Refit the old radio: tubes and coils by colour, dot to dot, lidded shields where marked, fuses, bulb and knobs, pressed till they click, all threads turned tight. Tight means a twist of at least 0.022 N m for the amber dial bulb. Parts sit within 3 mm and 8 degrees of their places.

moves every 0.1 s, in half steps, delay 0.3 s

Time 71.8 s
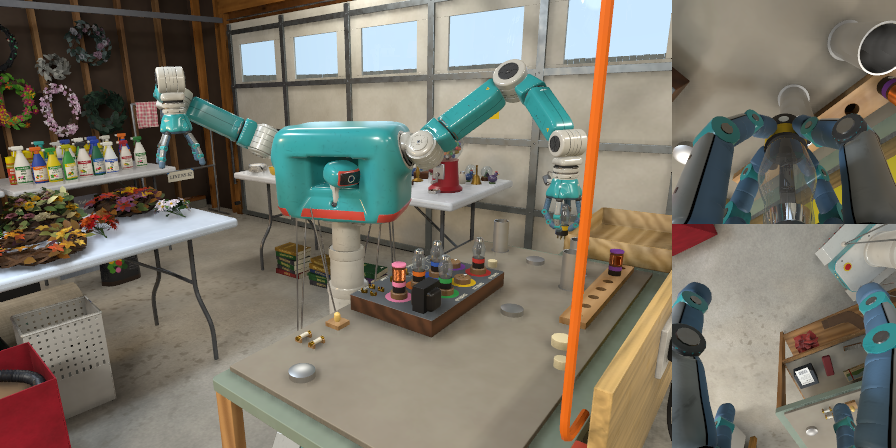C516 R386550587500600501592500462126t500427623i572500623m500572623r428500623e366509656 L635597557500600500567500574024t500518622i517500622m500481623r479500623e623505618

L373490464501548503500m498538472
L373492464501548503500m498538472
L374494467499548502500m498538472r539500471
L376502468500546500500m498538472
L383516468500544500500m497538472
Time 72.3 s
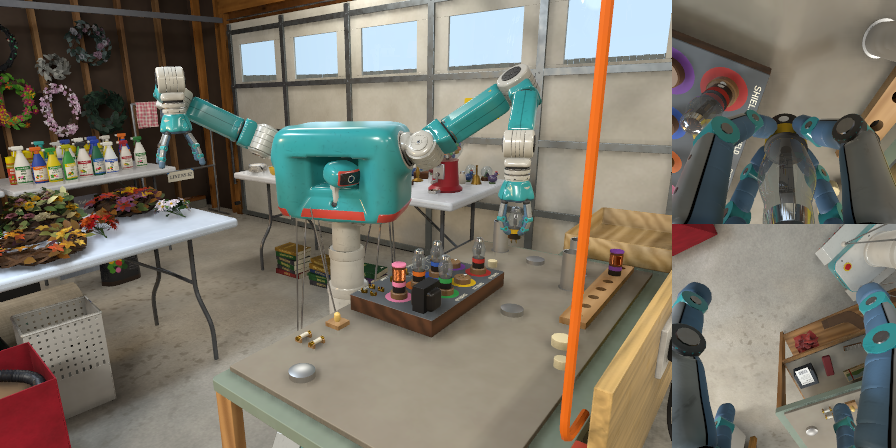C516 R386550587500600501592500462126t500427623i572500623m500572623r428500623e366509656 L601595548500600500593500537024t500518622i517500622m500481623r479500623e624508610

L412550475499534502500m497538472
L444578483499520502500m497538472
L474574496500510500500t499474483m497538472
L493552500t499471480i464500471m497541467r542500466
L499526502t499471480m497540467r541500466
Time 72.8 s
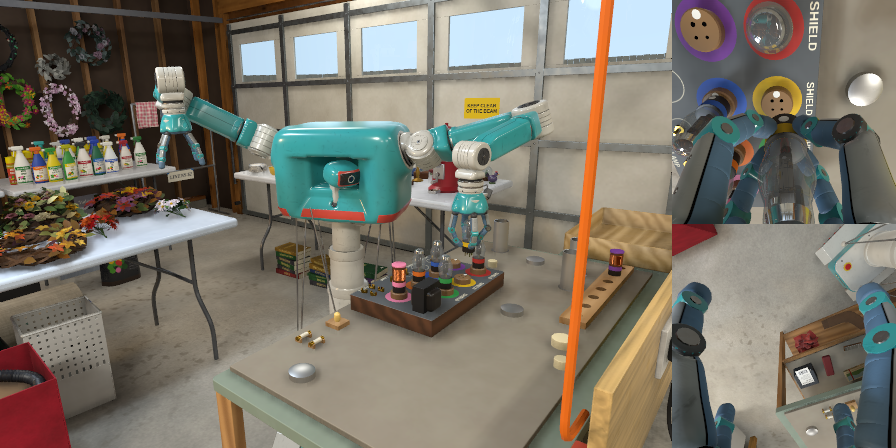C516 R386550587500600501592500462126t500427623i572500623m500572623r428500623e366509656 L573602540500600500600500500024t500518622i517500622m500481623r479500623e627530587

Lt499474483i468500476m497538472r539500471
Lt499474483m497538472
Lt499474483m497538472
Lt499474483m497538472
Lt499474483m497538472r539500470
L502496501t499474483m497538472
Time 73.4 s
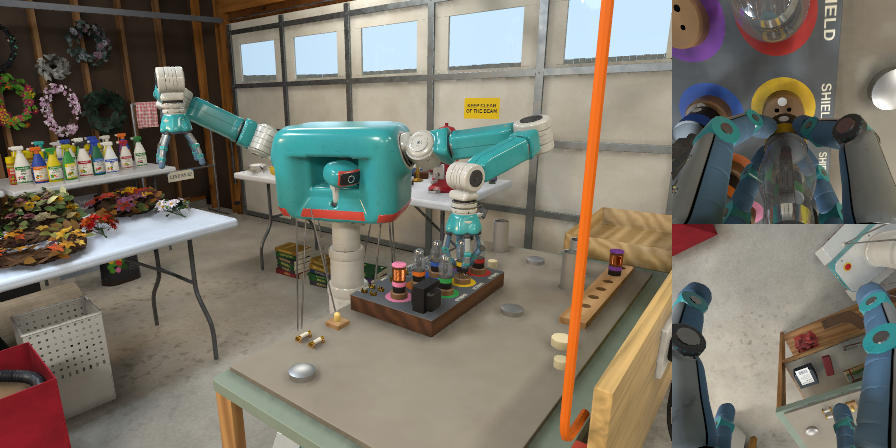C516 R386550587500600501592500462126t500427623i572500623m500572623r428500623e366509656 L570612539500600500600500498024t500518622i517500622m500481623r479500623e626540582

Lt499474483m497538472
Lt499474483i468500477m497538472
Lt499474483m497538472
Lt499474483m497538472
Lt499474483m496538472
L501498503t499474483m496538472
L503496507499500502500t499474483m496538472
L502498508t499474483m496538472r539500469
L501500506t499474483m496538472
L502504501t499474483m496538472
L500508500t499474483m496538472
L500510500t499474483m496538472
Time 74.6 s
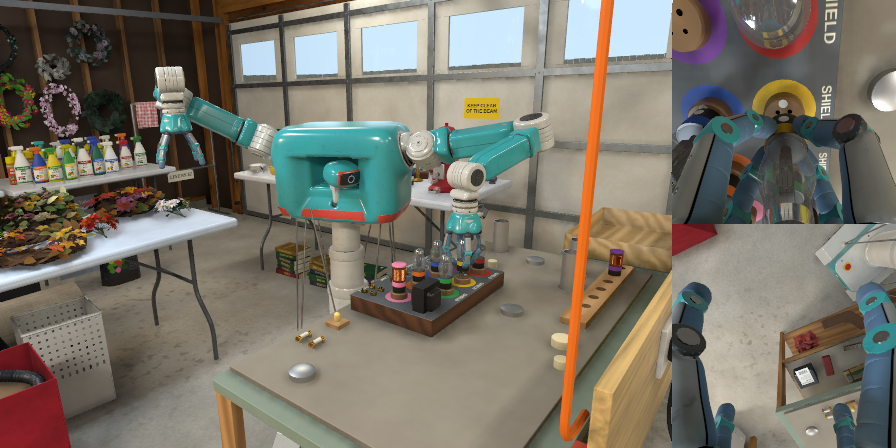C516 R386550587500600501592500462126t500427623i572500623m500572623r428500623e366509656 L571612540500600499600500498024t500518622i517500622m500481623r479500623e626538583

L501510503t499474483m496538472r540500469
L501506503t499474483m496538472
Lt499474483m496538472
Lt499474483m496538472
Lt499474483m496538472r540500468
